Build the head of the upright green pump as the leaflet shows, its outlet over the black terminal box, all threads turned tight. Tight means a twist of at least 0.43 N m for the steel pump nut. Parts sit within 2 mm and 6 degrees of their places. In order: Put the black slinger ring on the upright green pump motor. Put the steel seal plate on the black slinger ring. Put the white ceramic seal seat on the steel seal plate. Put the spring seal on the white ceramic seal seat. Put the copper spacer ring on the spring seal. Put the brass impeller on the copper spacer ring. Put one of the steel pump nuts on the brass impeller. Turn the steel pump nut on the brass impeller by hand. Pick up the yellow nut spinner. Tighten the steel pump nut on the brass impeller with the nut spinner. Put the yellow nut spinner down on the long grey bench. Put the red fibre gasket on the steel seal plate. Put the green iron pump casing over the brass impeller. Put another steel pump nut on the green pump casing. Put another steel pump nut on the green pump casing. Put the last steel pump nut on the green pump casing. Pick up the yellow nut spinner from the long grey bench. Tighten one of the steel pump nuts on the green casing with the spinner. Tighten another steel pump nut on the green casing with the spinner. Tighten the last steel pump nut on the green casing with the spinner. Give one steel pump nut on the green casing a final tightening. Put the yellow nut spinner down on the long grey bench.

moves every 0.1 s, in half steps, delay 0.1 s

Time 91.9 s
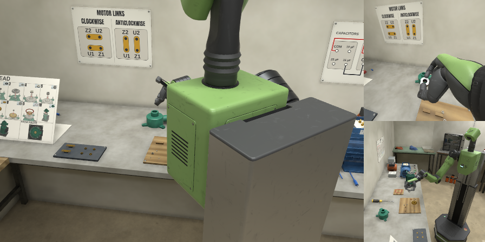C527 R473634553444579526517480596009t518530607i518562608m506545563r490543556e533638463

R499460497t498506497i502491495e501458498
R501458498e501456498
R500456500e500454500
R500456500e500456500
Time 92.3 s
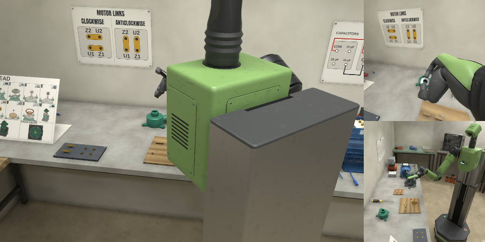C527 R473627552444579526517480596009t517530607i518562608m506545563r490543556e533631463

R500464500e501458498
R500476500e501466496
R500488500
hold
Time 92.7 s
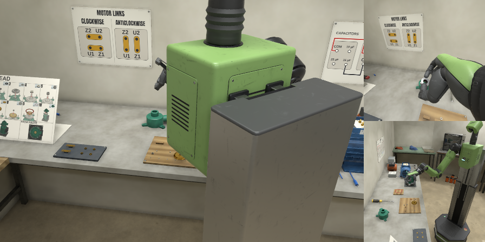C527 R473619553444579526517480596009t516530607i518562608m506545563r490543556e533623462

hold
hold
hold
hold
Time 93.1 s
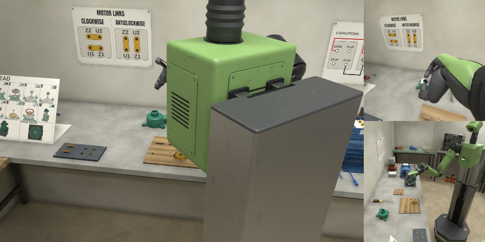C527 R473619553444579526517480596009t516530607i518562608m506545563r490543556e533622462

Rt501506496i501491496 B500500495
B500500485
B500500472
B500500460
R504500500 B500500449
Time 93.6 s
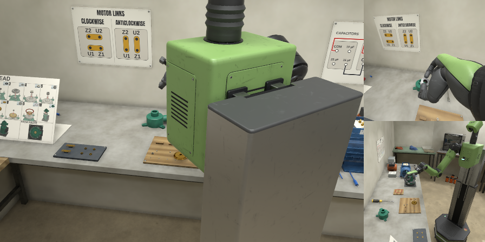C527 R479619554445579528521480596009t517530607i518562608m506545563r490543556e536622462

B500500440
B500500433
R500498500 B500500427
B500500422
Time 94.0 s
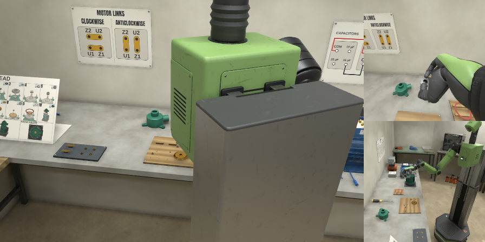C527 R510619559451579537536480591009t517530607i518562608m506545563r490543556e551622458

R503498499 B500500419
B500500418
B500500419
R500500500500500500500 B500500422
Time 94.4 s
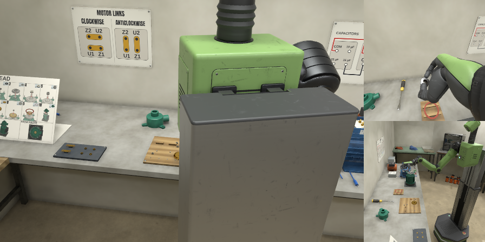C527 R553619557461579548556480580009t517530607i518562608m506545563r490543556e569622449

B500500428
B500500435
R498498499 B500500443
B500500452
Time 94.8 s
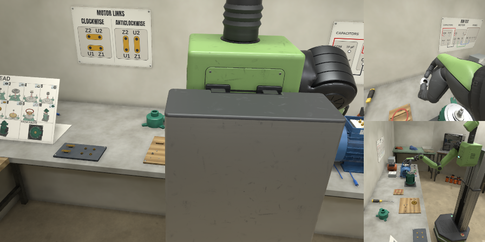C527 R594619545473579555573480565009t517530607i518562608m506545563r490543556e586622435

R497500501 B500500463
B500500475
B500500487
R497498501
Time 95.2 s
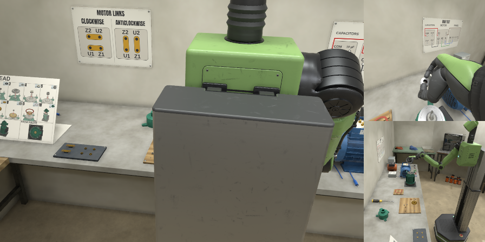C527 R609619537478579558579480558009t517530607i518562608m506545563r490543556e590622430

hold
hold
R500500500
hold
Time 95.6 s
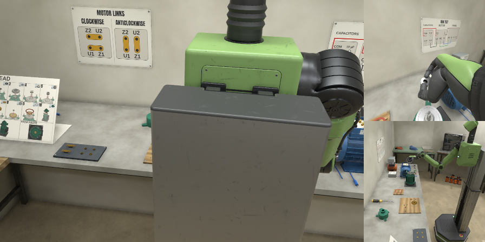C527 R610619537478579558579480557009t517530607i518562608m506545563r490543556e590622430

hold
R501504481490504503500
R504510463478506507500
R504514450471508508500
R505516448471508508500
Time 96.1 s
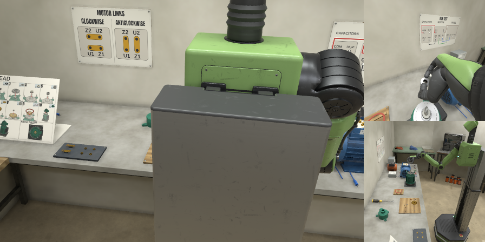C527 R610620533478582553581486557009t517530607i518562608m506545563r490543556e591622430

R502532456476506506500
R501550468483504504500
R499554485
R500548494497500501500
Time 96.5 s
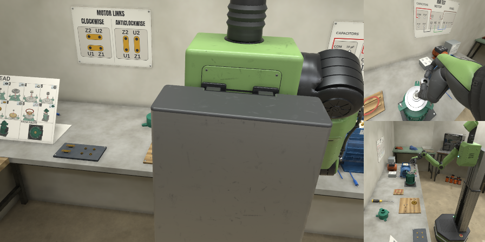C527 R611627523476589539584499554009t517530607i518562608m506545563r490543556e592623428

R500528500
R500510500
hold
hold
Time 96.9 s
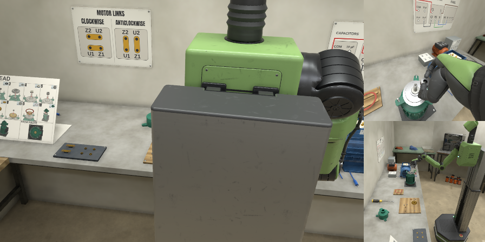C527 R611633523475589538584500554009t517530607i518562608m506545563r490543556e592625425

hold
hold
R500498500
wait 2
R500498500
hold
R499500502498498499500
R494500510493490495500
R489502517487480489500
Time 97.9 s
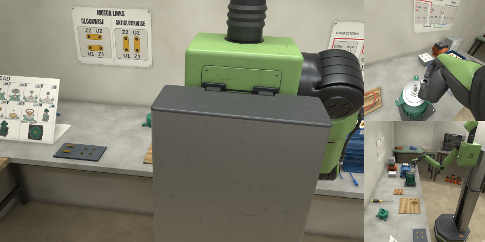C527 R611633523476590537584500555009t517530607i518562608m506545563r490543556e592625425

R486502520484476485500
R487502518486474486500
R487506517488478487500
R488512515491482490500
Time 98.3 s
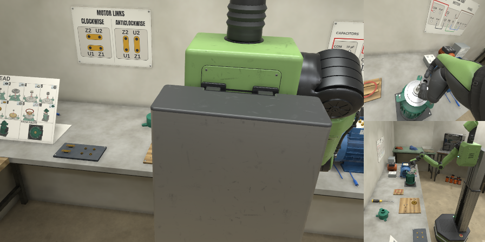C527 R608634526479595524573498569009t517530607i518562608m506545563r490543556e590622431

R491516512495488496500
R495516507
hold
hold
